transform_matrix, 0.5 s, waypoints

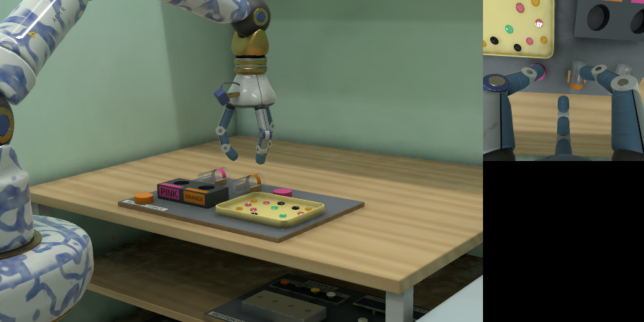R 621 56 93, -2 0 -100, 32 95 -1, 53, tips 0 -38 147, 29 17 147, -29 17 147. Base. Camera -382 -1025 406, 65 72 -22, 74 -67 -3
matrix: -0.947 0.319 -0.021 0.621 0.319 0.948 -0.003 0.056 0.019 -0.010 -1.000 0.093; gripper: 0.053; thumb: 0.000 -0.038 0.147; index: 0.029 0.017 0.147; middle: -0.029 0.017 0.147
base: 0.000 0.000 0.000

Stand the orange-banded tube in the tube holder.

matrix: -0.925 0.381 -0.006 0.676 0.381 0.925 0.005 0.096 0.008 0.002 -1.000 0.071; gripper: 0.042; thumb: 0.000 -0.031 0.147; index: 0.027 0.016 0.147; middle: -0.028 0.016 0.147
